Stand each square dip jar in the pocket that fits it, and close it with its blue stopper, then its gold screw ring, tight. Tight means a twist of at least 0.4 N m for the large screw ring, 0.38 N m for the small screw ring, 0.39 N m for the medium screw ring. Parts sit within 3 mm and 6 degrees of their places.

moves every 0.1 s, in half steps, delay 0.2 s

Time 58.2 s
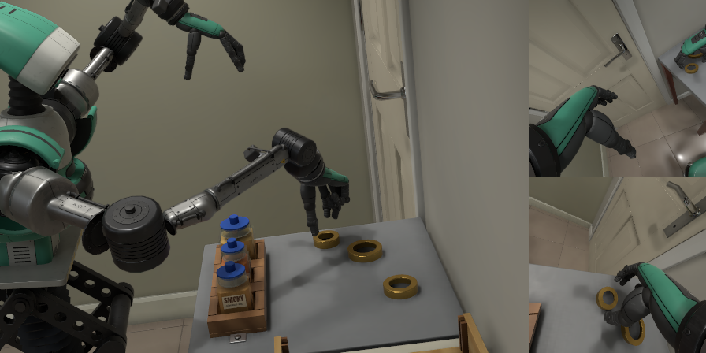C521 R507664614500600500548500588063t515508625i524586625m507586626r490540566l479539559e432627542 L459599688500600500400500492096t515512623i521394624m504394625r487393622l472396602e397588754

Re498492498
hold
hold
hold
R500512500
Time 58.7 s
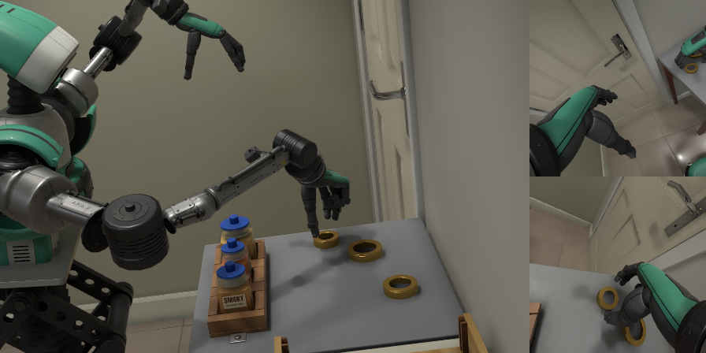C521 R507665614500600500547500588063t515508625i524586625m507586626r490540566l479539559e432626542 L459599688500600500400500492096t515512623i521394624m504394625r487393622l472396602e397587754

R502526502
R500536502
R500534500t500503500i500498500m500497500
R500524498t500509500i500492500m500491500
R500512500t500512500i500488500m500489500
R500504500500500498500t500505500i500498500m500498500
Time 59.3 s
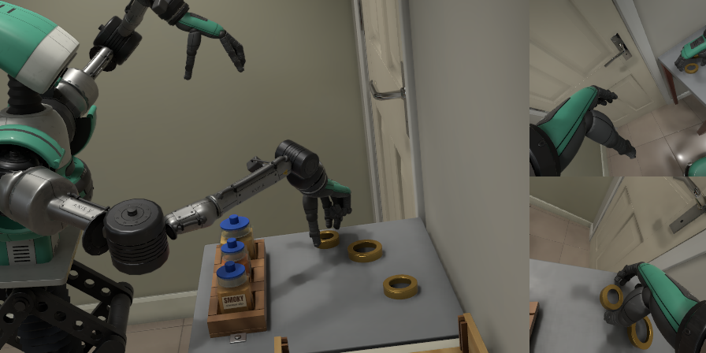C521 R508671614500600500547500588062t515508625i524586625m507585626r490540566l479539559e431629542 L459599688500600500400500492096t515512623i521394624m504394625r487393622l472396602e397588754

R500500500t501510499i500496500m500496499r500500498l500501498
Rt501516497i499494499m500493498r500500497l501500497
Rt501516497i499492499l501500497
Rt501517497i499490498m499489497r500500497l501500497
Rr500500497
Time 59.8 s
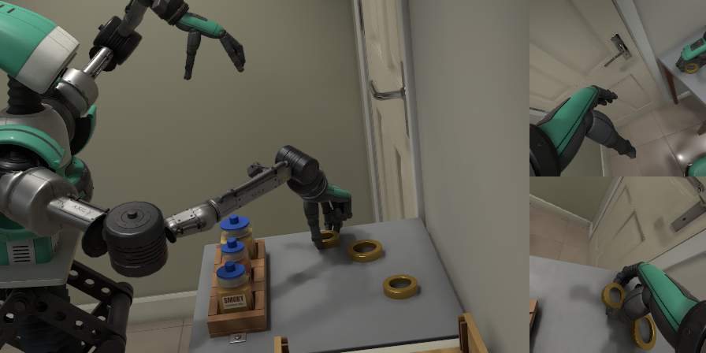C521 R508673614500600500547500588046t515517624i524579626m507578625r490540564l479539558e431630542 L459599688500600500400500492096t515512623i521394624m504394625r487393622l472396602e397588754

Rl500500498
R498490498500494500500m500491498r500501497l500500498
R494476496500482500500
R484460486498460500500r500501497l500501498
R469452473498430500500
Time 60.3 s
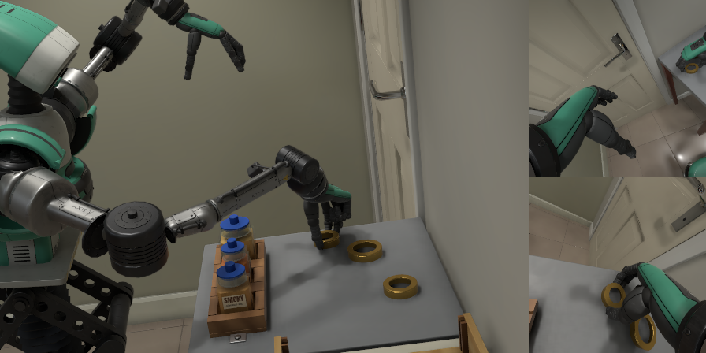C521 R508673614500600500547500588045t515517624i524578625m506577625r490540560l479539554e431629542 L459599688500600500400500492096t515512623i521394624m504394625r487393622l472396602e397588754

R455448459500406500500
R447448451500390502500t500517497r500501499l500501499
R443448447500384502500e525470530
R439450447500382502500e525466530
R443454449500392502500r500501499l500501499e518464522
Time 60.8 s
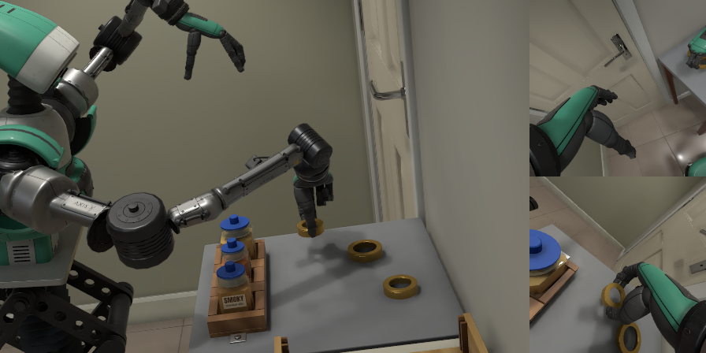C521 R499661606501600500485500599045t515517624i524578625m506577625r490541557l478540552e434626545 L459599688500600500400500492096t515512623i521394624m504394625r487393622l472396602e397588754

R451462457498408502500e510456514
R457470461498420502500e504436502
R459472463498424502500e494406494
R457474461498424502500e488388494
R457472459498424500500e482386496
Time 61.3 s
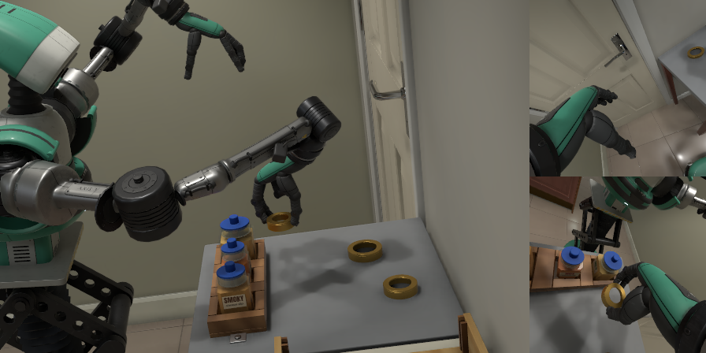C521 R486651595501600501415500552045t515517624i524578625m506577625r490542556l478542551e437616549 L459599688500600500400500492096t515512623i521394624m504394625r487393622l472396602e397587754

R453474455498418502500e470390501
R445472447498404502500e460394497
R439476443498400502500e452414485
R445482449498412502500e451442473
R457494461498434502500e463470473
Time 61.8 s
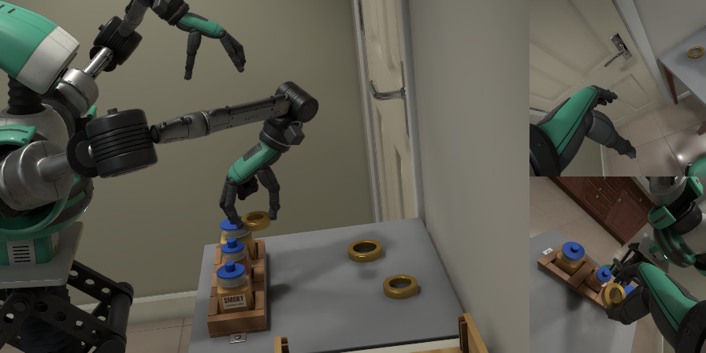C521 R475645585501600501402501482045t515517624i524578625m506577625r490542556l478542551e431589547 L459600688500600500400500492096t515512623i521394624m504394625r487393622l472396602e397588754

R473506475498460502500
R486510486498482502500
R494510494
R498506498
R500502500500500500500
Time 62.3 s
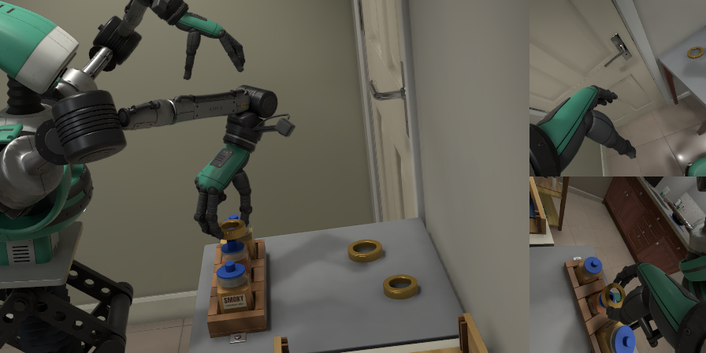C521 R465643576500600500422500437045t515517624i524577625m506577625r490542556l478542551e423581541 L459599688500600500400500492096t515512623i521394624m504394625r487393622l472396602e397588754

hold
hold
hold
R498510504
R496522508
R498530506
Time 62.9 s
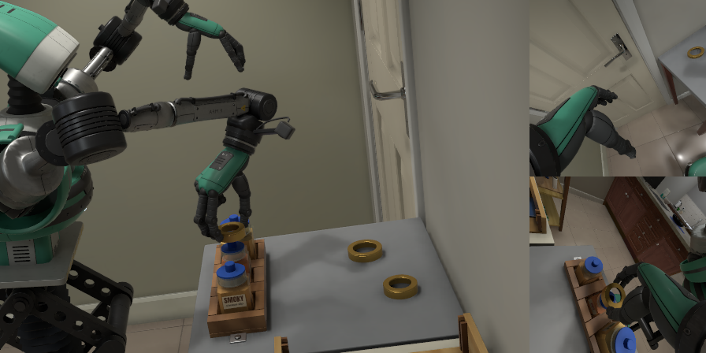C521 R465644576500600500423500437045t515517624i524577625m506577625r490542556l478542551e423581541 L459599688500600500400500492096t515512623i521394624m504394625r487393622l472396602e397588754

R498528502
R498524500
R500516500
R500508500
R500502500
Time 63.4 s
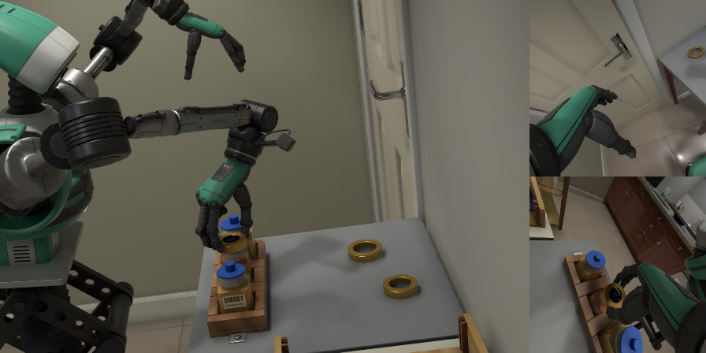C521 R465651577500600500423500437045t515517624i524577625m506577625r490542556l478542551e425584541 L459599688500600500400500492096t515512623i521394624m504394625r487393622l472396602e397588754

hold
hold
R500500500500524500500e500498502
R500500500500552500500
R502502502500582498500
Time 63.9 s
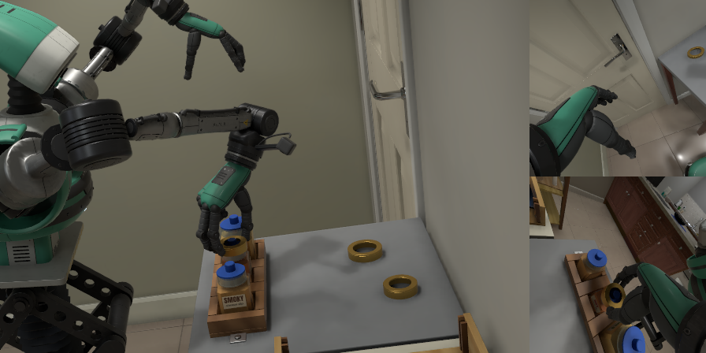C521 R465652577500600500422500437045t514517624i524577625m506577625r490542556l478542551e425584541 L459599688500600500400500492096t515512623i521394624m504394625r487393622l472396602e397588754

R504502500500600500500
R504502500500610500500e483536460
R502502500502614500500e471544447
R502502500502614498500e459552437
R502502500502614500500
